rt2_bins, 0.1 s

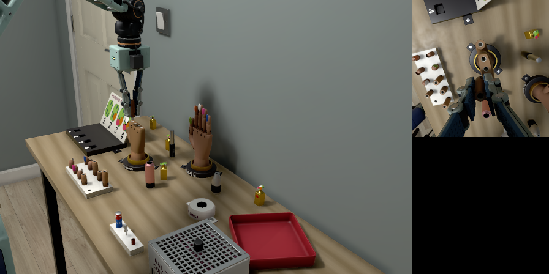R 510 403 185, -1 -1 -100, 100 3 -1, 15. Base. Camera 65 -604 575, 53 75 -40, 82 -57 3

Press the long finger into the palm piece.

0 130 129 125 128 128 128 255 128 128 128
